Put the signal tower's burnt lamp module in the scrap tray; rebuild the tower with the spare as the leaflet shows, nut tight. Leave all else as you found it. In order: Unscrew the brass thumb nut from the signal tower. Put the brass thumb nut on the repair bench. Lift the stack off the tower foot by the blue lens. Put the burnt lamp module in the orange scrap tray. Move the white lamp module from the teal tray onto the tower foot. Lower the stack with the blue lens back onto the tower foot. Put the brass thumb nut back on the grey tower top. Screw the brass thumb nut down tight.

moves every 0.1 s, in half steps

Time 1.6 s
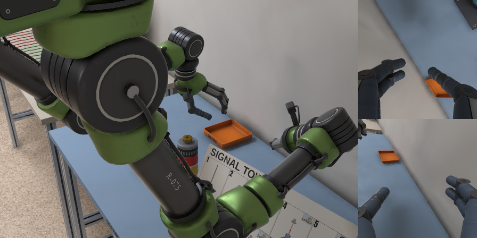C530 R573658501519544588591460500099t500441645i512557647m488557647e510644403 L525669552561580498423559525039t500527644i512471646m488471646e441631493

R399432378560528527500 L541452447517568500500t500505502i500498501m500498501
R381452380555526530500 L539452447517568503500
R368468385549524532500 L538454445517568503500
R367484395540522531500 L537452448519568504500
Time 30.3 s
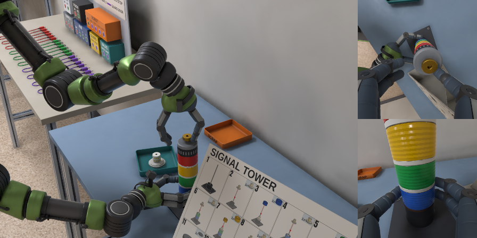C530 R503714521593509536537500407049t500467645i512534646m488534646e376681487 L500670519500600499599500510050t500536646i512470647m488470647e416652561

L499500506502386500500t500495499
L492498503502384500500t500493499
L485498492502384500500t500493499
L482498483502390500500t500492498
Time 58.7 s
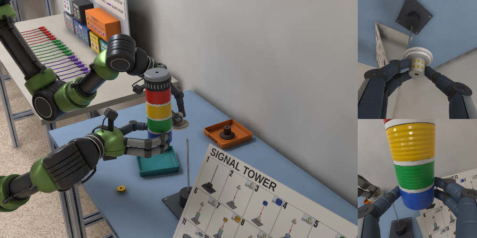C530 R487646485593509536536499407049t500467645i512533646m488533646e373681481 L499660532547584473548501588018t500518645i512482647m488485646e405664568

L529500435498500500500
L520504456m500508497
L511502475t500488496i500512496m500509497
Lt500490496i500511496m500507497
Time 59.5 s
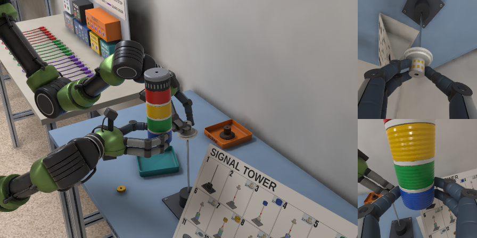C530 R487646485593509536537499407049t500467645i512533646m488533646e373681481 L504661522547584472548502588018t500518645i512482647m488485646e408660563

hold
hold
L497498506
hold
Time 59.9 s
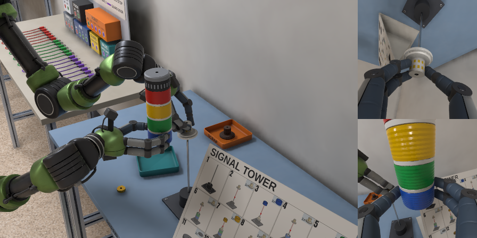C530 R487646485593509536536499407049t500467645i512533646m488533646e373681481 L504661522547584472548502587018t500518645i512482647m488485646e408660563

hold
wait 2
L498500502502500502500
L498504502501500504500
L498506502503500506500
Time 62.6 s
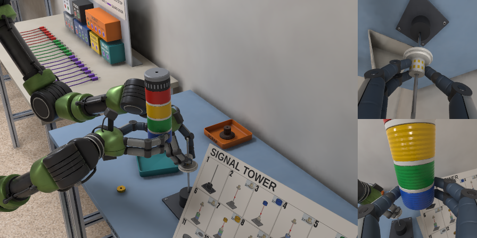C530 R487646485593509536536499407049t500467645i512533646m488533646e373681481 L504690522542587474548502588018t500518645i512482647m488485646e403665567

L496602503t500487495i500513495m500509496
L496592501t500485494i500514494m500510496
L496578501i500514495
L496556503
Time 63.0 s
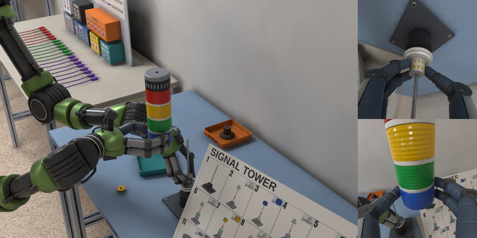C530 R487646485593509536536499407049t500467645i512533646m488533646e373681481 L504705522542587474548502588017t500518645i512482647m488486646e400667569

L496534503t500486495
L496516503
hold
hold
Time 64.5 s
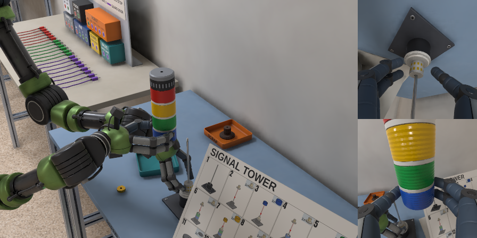C530 R490648492593509536536499407049t500467645i512533646m488533646e372681482 L500709524542587474548502587049t500533645i512467647m488468647e397669571

R530530579 L426468539506512503500
R531532585 L418472538509524505500
R533532587 L421484534515534510500
R535534587 L426494527519540513500
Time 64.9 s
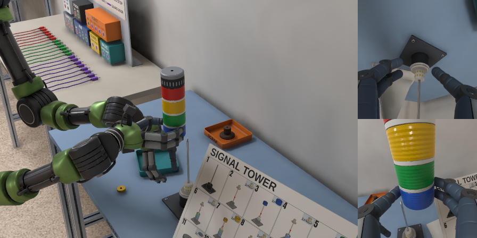C530 R496654505593508536536499407049t500467645i512533646m488533646e372682484 L487706530536590474560499580050t500534645i512467647m488467647e388675577

R535534587 L428500525522548513500
R535536585500502498500 L424504522524554515500
R527540570 L420506522526560516500
R519546555 L418506522526560518500
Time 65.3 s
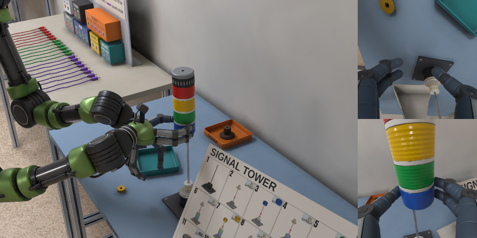C530 R502660517593508535536499407049t500467645i512533646m488533646e373681487 L477706533522595478579496561050t500534645i512467647m488467647e381678582

R510548532 L417506521526562518500
R504550517 L417506521528562518500
R499548506 L418508522528562518500
R498546502 L420512522526560518500
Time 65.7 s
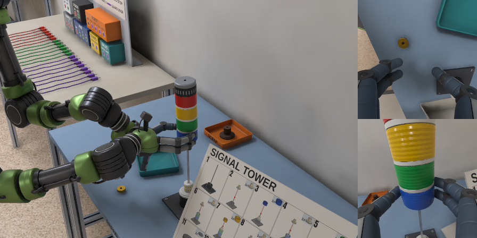C530 R503669521593507535535499407049t500467645i512533646m488533646e373681487 L461708537505599490597498525050t500534645i512467647m488467647e375680585

R498538500 L429526519522552515500
R498526502 L444540515519542511500
L462546509511526508500
R498504502 L481538506
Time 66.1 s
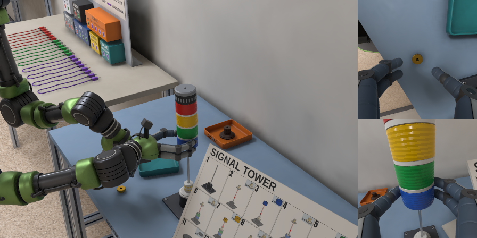C530 R503674521593507535535499407049t500467645i512533646m488533646e372682487 L452714540498600500600502503050t500534645i512467647m488467647e369681589

L492524503
L496510501500502500500
hold
L498500500
hold
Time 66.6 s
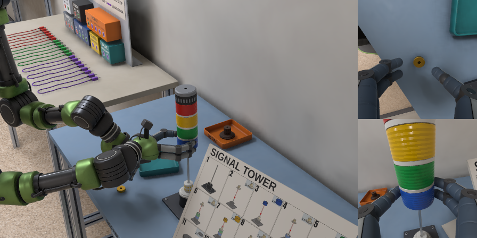C530 R503674521593508535535499407049t500467645i512533646m488533646e372682487 L452717540497600500600503501050t500534645i512467647m488467647e368682590

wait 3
R498498500 L498498500
hold
hold
R498500500
R496504499
R496508499
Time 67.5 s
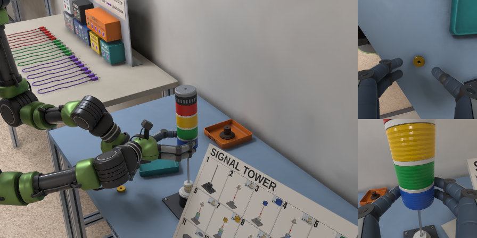C530 R503674521593508535535499407049t500467645i512533646m488533646e372682487 L452716540497600500600503501050t500534645i512467647m488467647e368682590

R496510499
R498508502
R498506502
hold
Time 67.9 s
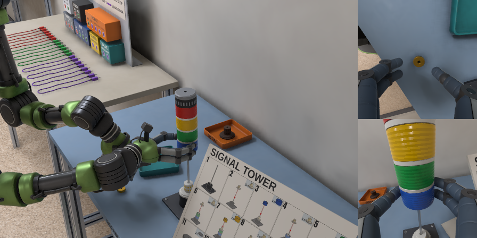C530 R503676521593508535535499407049t500467645i512533646m488533646e371682487 L452716540497600500600503501050t500534645i512467647m488467647e368682590

hold
hold
R498504500 L500508500t500496500i500505500m500504500
R498510500 L500518500t500495500m500505500
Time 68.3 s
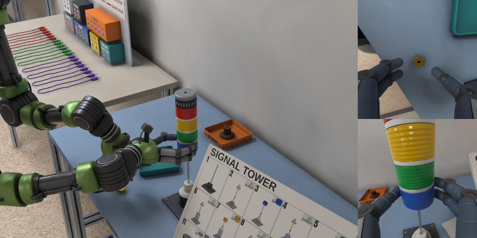C530 R503677521593508535536499407049t500467645i512533646m488533646e371682487 L452717540497600500600503501047t500532645i512468647m488469647e368682590

R498522500 L500534500i500506500m500505500
R498530502 L500546500t500495500i500506500m500505500
R496542501 L500546500t500495500i500506500m500505500
R496550501 L498538502t500495500i500506500m500505500
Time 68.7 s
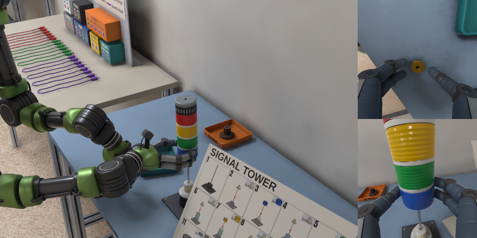C530 R503681521593508535536499407049t500467645i512533646m488533646e371682487 L452723540497600500600503501036t500527645i512475647m488474647e368682590

R496558499 L498522502t500495500i500506500m500505500
R498560500 Lt500495500i500506500m500505500
R498560500 Lt500495500i500506500m500505500
R498560502 L498500500t500495500i500506500m500505500
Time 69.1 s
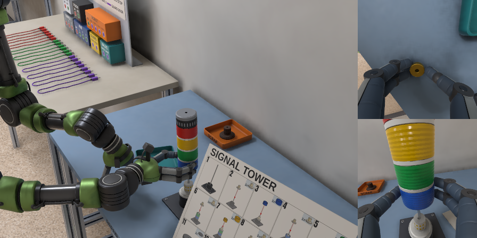C530 R503693521593507535535499407049t500467645i512533646m488533646e371682487 L452726540497600500600503501022t500521645i512482647m488480647e367682590

R496560501 L498502500t500495500i500506500m500505500
R496560501 Lt500501500i500501499m500505500
R496558499 Lt500499500i500502499m500501500
R498558502 Lt500493497i500507497m500504498
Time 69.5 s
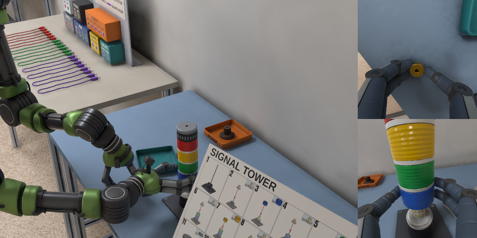C530 R503703521593507535536499407049t500467645i512533646m488533646e372682487 L452726540497600500600503501020t500520646i512484647m488483647e367682590

R498556502 Lt500487496i500511497m500508497
R497552506 Lt500484494i500513496m500511496
R497542506
R497530504 Li500512495m500511496
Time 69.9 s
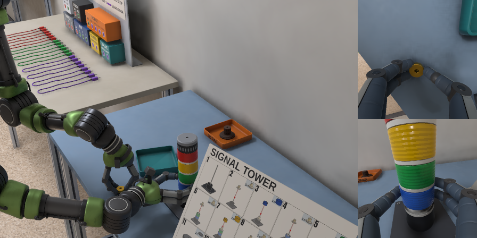C530 R503712522593507535535499407049t500467645i512533646m488533646e374681487 L452726540497600500600503501016t500518645i512485647m488484646e367682590

R498520502
R498514502
hold
hold
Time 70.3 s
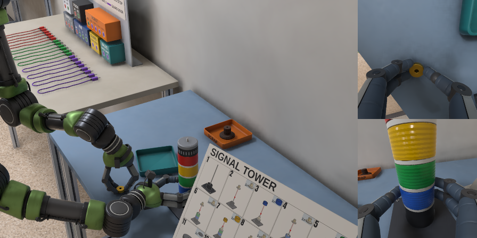C530 R503714522593507535535499407049t500467645i512533646m488533646e376681487 L452727539497600500600503501016t500518645i512485647m488484646e367682590

R496502501
L498500502
hold
hold
hold
R498498502 Lt500491496i500508497m500508497
hold
Lt500491497
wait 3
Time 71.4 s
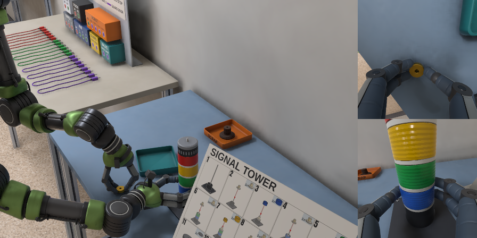C530 R503714522593508535535499407049t500467645i512533646m488533646e376681487 L452727540497600500600503501017t500518645i512485647m488484646e367682590

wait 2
Rt500526492i500479495m500480497 L498498502
R498500502t500513497i500490498m500490499 L498490500
R496502501500498500500t500499500i500500501m500499500 L498478500
Rt500498500i500501500m500501499 L500452500
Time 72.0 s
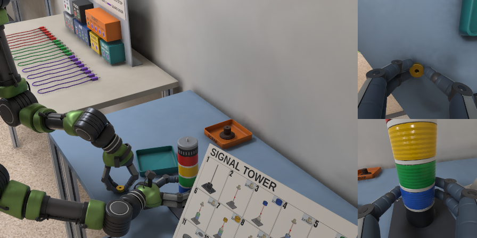C530 R503714522593508535536499407050t500467645i512534646m488534647e376681487 L452726540497600500600503502017t500518645i512485647m488484646e367682590

Rt500497500i500502499m500502499 L502430500
Rt500496500i500503499m500503499 L508406497
Rt500491500i500508500m500508500 L517390494500502500500
R490498497t500485500i500515500m500515500 L532380488500504500500
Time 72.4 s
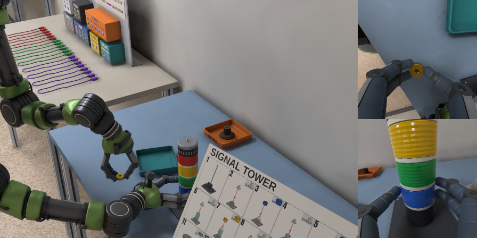C530 R503715522593508536536499407058t500462645i512537646m488537646e376681487 L453714539497600500600503501017t500518645i512485647m488484646e371681588

R479498493i500512501m500512501 L549378482500508500500t500490497
R456498484t500492500i500507500 L563380478500510500500
R435496475 L574384473500512500500
R410496466500502500500 L578386472500514500500
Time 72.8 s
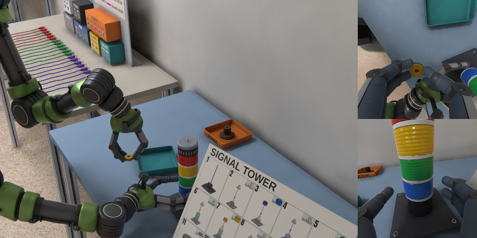C530 R497715520593508536536499407084t500449645i512550647m488550647e370682487 L463693536497600500600503496017t500518645i512485647m488484646e384677580

R396492460 L580386472500514500500
R396488462 L580386472500514500500
R408484466 L582390473500514500500
R431486475 L585404471500512500500
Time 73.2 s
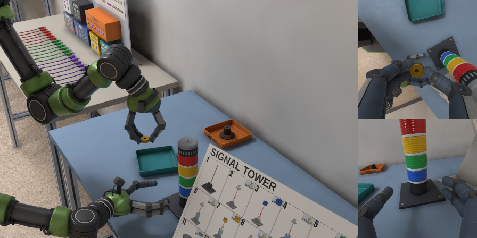C530 R481713513593508535536499407084t500448645i512550647m488550647e353682488 L477674531497600501599503488017t500518645i512485647m488484646e401667570

R454490484 L589422471500510500500
R475494493 L589450469
L587474471
L582494473t500488496i500509497m500509497
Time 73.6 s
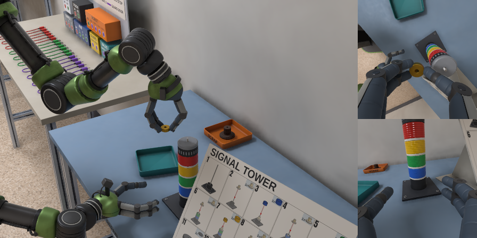C530 R475712511593508535536499407084t500448645i512550647m488550647e348682489 L492664525496600501599504484017t500518645i512485647m488484646e414655564

L574504475t500487495i500511496m500510496
L559506482t500486494i500512496m500511496
L540506487
L521504493t500486495
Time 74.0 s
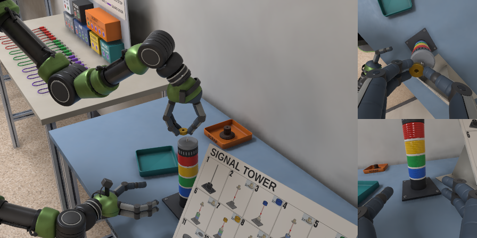C530 R475712511593508535536499407084t500448645i512550647m488550647e348682489 L503665522496600501599504484016t500517644i512485647m488484646e421648562

Lt500489496i500510496m500510496
Lt500491497i500509497m500508497
hold
R498498502 L498498502
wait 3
L497498504
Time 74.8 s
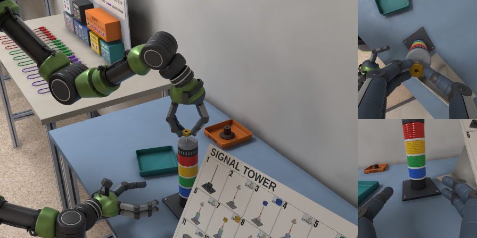C530 R475712511593508535536499407084t500448645i512550647m488550647e348682489 L504665521497600501599503484017t500518645i512485647m488484646e421648562

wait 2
L497500504
L499502504502500500500
L501506506504500503500
L501508506
